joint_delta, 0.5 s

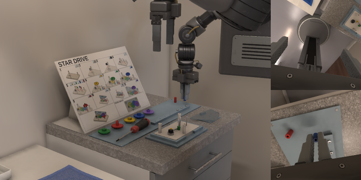R joints 76 68 -118 85 -49 -1 34, 404 -574 43, 0 0 -100, -96 29 0, 10. L joints 119 5 -86 133 -74 25 -137, 315 38 394, 0 0 -100, 0 -100 0, 110. Torso joints 924. Camera -27 1119 593, 35 -89 -29, -93 -37 0

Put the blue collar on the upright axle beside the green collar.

R529480510719438376699490
